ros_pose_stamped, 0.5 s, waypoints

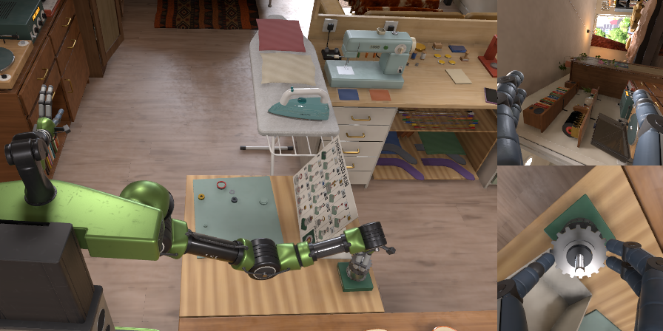R 251 -910 881, -1 -3 -100, -89 45 0, 62, tips 0 -40 145, 12 39 147, -12 39 146. L 643 220 1176, 95 0 32, 32 0 -95, 126, tips 0 75 145, 12 -74 147, -12 -74 147. Base. Camera -622 -440 2203, 70 -3 -71, 3 -100 7
right_pose: {position: {x: 0.2510, y: -0.9097, z: 0.8807}, orientation: {x: 0.525, y: -0.851, z: 0.008, w: 0.011}}
right_gripper: {position: 0.0620}
right_thumb: {thumb_x: 0.0000, thumb_y: -0.0401, thumb_z: 0.1455}
right_index: {index_x: 0.0115, index_y: 0.0388, index_z: 0.1467}
right_middle: {middle_x: -0.0115, middle_y: 0.0391, middle_z: 0.1465}
left_pose: {position: {x: 0.6426, y: 0.2199, z: 1.1759}, orientation: {x: -0.412, y: 0.413, z: -0.575, w: 0.574}}
left_gripper: {position: 0.1261}
left_thumb: {thumb_x: 0.0000, thumb_y: 0.0752, thumb_z: 0.1454}
left_index: {index_x: 0.0115, index_y: -0.0741, index_z: 0.1465}
left_middle: {middle_x: -0.0115, middle_y: -0.0741, middle_z: 0.1465}
base: {forward: 0.0000, left: 0.0000, turn_left: 0.000}

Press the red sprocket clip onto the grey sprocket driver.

right_pose: {position: {x: 0.2440, y: -0.8922, z: 0.9285}, orientation: {x: 0.527, y: -0.850, z: 0.007, w: 0.009}}
right_gripper: {position: 0.0391}
right_thumb: {thumb_x: 0.0000, thumb_y: -0.0278, thumb_z: 0.1455}
right_index: {index_x: 0.0115, index_y: 0.0266, index_z: 0.1467}
right_middle: {middle_x: -0.0115, middle_y: 0.0269, middle_z: 0.1465}
left_pose: {position: {x: 0.6425, y: 0.2200, z: 1.1759}, orientation: {x: -0.412, y: 0.412, z: -0.575, w: 0.574}}
base: {forward: -0.0001, left: -0.0002, turn_left: 0.000}
